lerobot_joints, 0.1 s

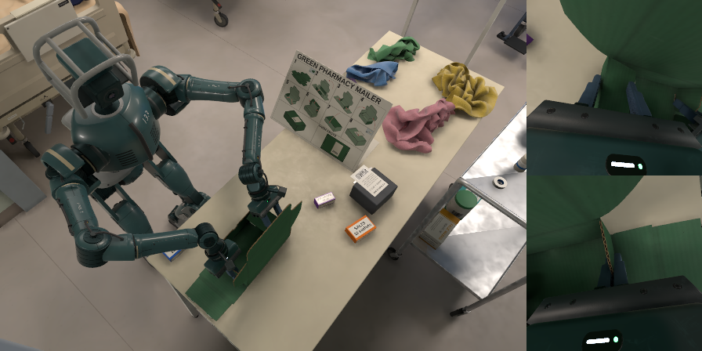R joints 102 25 -116 84 -105 57 70, 617 -125 19, 49 -2 -87, -5 -100 0, 2. L joints 99 26 -103 84 70 -59 68, 630 83 73, 58 -12 -81, -4 -99 12, 46. Torso joints 314. Base. Camera 909 -385 1248, -31 43 -85, 81 58 0
{"right_j1.pos": 102.4, "right_j2.pos": 24.5, "right_j3.pos": -116.3, "right_j4.pos": 83.8, "right_j5.pos": -104.6, "right_j6.pos": 57.2, "right_j7.pos": 69.9, "right_grip.pos": 2, "left_j1.pos": 99.1, "left_j2.pos": 25.7, "left_j3.pos": -103.1, "left_j4.pos": 84.5, "left_j5.pos": 69.7, "left_j6.pos": -58.6, "left_j7.pos": 67.6, "left_grip.pos": 42, "t1.pos": 313.8, "forward.pos": 0.0, "left.pos": 0.0, "turn_left.pos": 0.0}

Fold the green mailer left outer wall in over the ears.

{"right_j1.pos": 101.2, "right_j2.pos": 24.3, "right_j3.pos": -117.3, "right_j4.pos": 84.4, "right_j5.pos": -107.7, "right_j6.pos": 55.2, "right_j7.pos": 72.7, "right_grip.pos": 0, "left_j1.pos": 98.4, "left_j2.pos": 24.4, "left_j3.pos": -103.4, "left_j4.pos": 83.2, "left_j5.pos": 70.0, "left_j6.pos": -58.3, "left_j7.pos": 66.8, "left_grip.pos": 41, "t1.pos": 312.7, "forward.pos": 0.0, "left.pos": 0.0, "turn_left.pos": 0.0}
